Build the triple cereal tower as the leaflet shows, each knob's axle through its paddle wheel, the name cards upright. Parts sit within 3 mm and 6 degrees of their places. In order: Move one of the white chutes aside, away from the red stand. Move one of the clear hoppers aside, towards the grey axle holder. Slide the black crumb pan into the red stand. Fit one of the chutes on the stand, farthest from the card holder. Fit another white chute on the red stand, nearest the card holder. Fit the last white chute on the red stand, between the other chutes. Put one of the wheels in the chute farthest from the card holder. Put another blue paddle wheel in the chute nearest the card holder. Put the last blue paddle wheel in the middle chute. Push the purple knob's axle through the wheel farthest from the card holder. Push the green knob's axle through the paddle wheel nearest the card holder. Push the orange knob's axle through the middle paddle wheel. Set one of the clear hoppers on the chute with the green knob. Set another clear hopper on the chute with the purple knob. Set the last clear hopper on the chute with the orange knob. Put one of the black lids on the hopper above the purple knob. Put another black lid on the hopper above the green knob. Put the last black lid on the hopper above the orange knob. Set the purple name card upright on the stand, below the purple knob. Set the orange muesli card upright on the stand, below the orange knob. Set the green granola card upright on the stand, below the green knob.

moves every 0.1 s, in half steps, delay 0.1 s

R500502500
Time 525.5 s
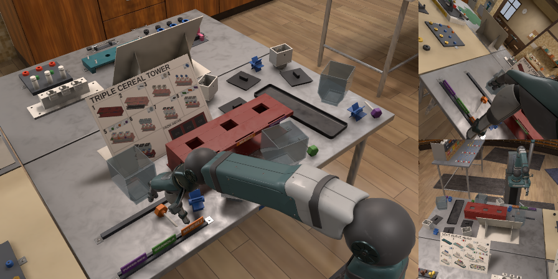C541 R466694408500600500424500565096t515488623i521606624m504606625e556624336

R500500500
R500494500e502492499
R500484500e502480499
R500474500e502470499
R500468500e502464499
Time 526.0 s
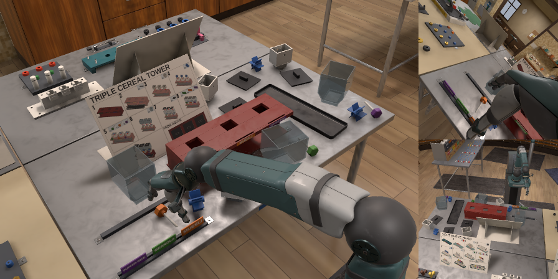C541 R466692408500600500424500565096t515488623i521606624m504606625e556623336

R500460500e502460499
R500450500e501456497
R500450500e503456497
R500454500e502456499
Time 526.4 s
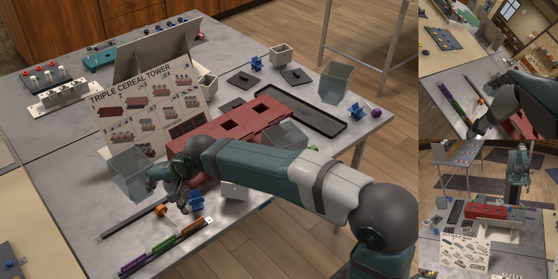C541 R466684408500600500424500565096t515488623i521606624m504606625e556615336

R500458500e502456499
R500458500e502456499
R500458500e502456499
R500460500e502456499
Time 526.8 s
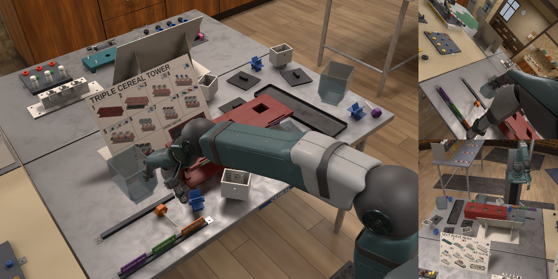C541 R465674408500600500424500565096t515488623i521606624m504606625e556606336

R500460500e502456499
R500462500e502456499
R500458500e502456499
R500458500e502456499
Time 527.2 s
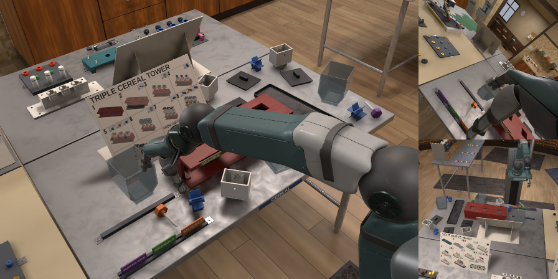C541 R465665408500600500424500565096t515488623i521606624m504606625e556597336

R500460500e502456499
R502460499e502456499
R500460500e502456499
R501456502e502456499
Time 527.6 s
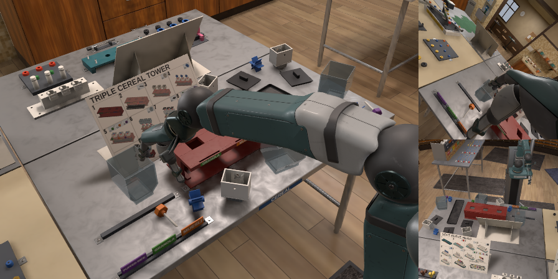C541 R465656408500600500424500565096t515488623i521606624m504606625e556588336

R501460502e500456500
R500458500e502456499
R500460500e502456499
R500458500e502456499
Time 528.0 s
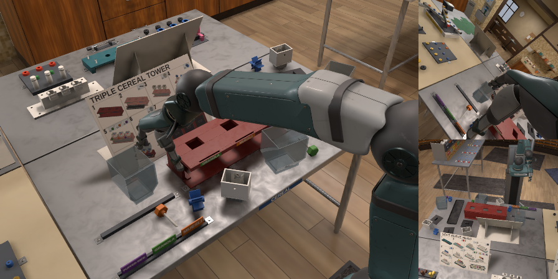C541 R466647408500600500424500565096t515488623i521606624m504606625e556579336

R500460500e502456499
R500458500e502456499
R500458500e502456499
R500458500e502456499
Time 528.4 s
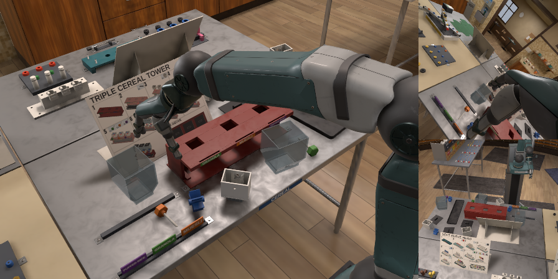C541 R465638408500600500424500565096t515488623i521606624m504606625e556570336

R500460500e502456499
R500460500e502456499
R500464500e500456500
R500470500e500456500
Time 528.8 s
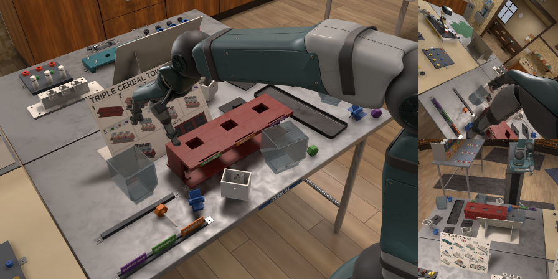C541 R465629408500600500424500565096t515488623i521606624m504606625e556561336

R500480500e500468500
R500488500e502482499
hold
hold
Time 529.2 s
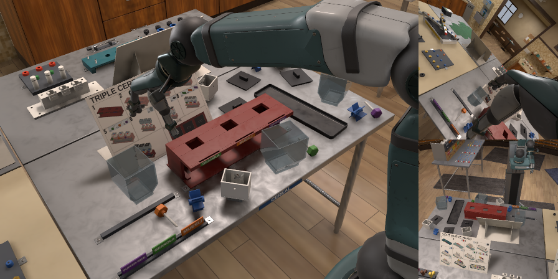C541 R465624408500600500424500565096t515488623i521606624m504606625e556554337

hold
R516528520496512500500t500503501i500498501m500499500
R534558541489524500500t500510503i500494502m500496501
R548584561485534499500t500505501i500497501m500498500
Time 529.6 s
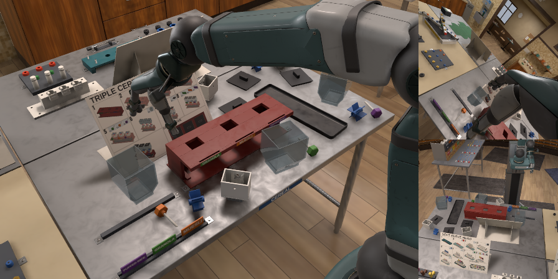C541 R466626409500600499425501567096t515488623i521605624m504606625e556554337

R556592571483538500500t500498500i500501500
R562598575480542499500
R564600576481542501500
R564600576483542500500
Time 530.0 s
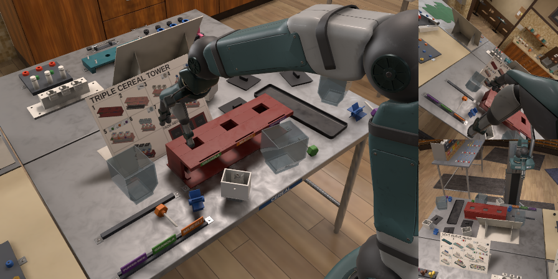C541 R477644421498599486445511583096t515491624i521603625m504604625e550556345

R566600576484542502500
R567600578484542502500
R567602578484542502500
R566602576484540502500
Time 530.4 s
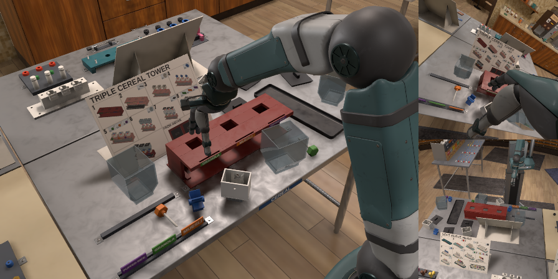C541 R489664436492597475472522593096t515489624i521604625m504604625e545561360

R566602576485540501500
R566602574485540501500
R566602574485540501500
R562604569488538502500
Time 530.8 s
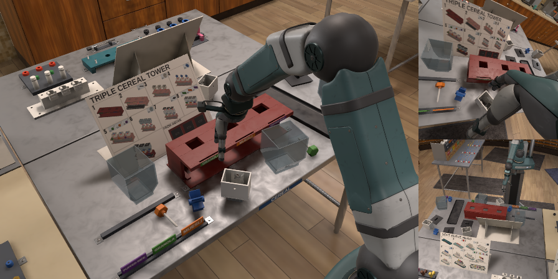C541 R501684450483593467499533594096t515489624i521604625m504604625e542572378

R557604562490534502500
R541596542492522501500
R521578522496512501500
R509548507
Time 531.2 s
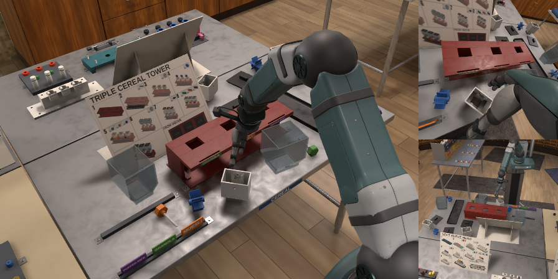C541 R511704462475590464520541589096t515489624i521604625m504604625e543586393

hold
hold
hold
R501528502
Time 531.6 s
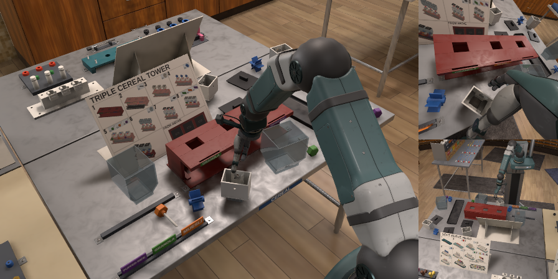C541 R512710463474590464521541589096t515489624i521604625m504604625e542590396

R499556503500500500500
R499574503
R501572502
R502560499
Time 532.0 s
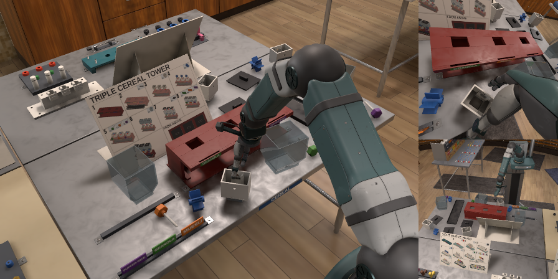C541 R512719463474590464521542588096t515489624i521604625m504604625e541596399

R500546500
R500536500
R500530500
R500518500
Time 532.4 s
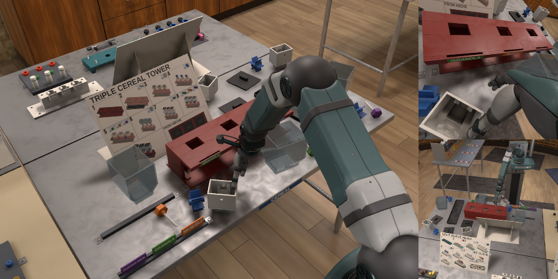C541 R512729463474590464521542588096t515489624i521604625m504604625e540603403

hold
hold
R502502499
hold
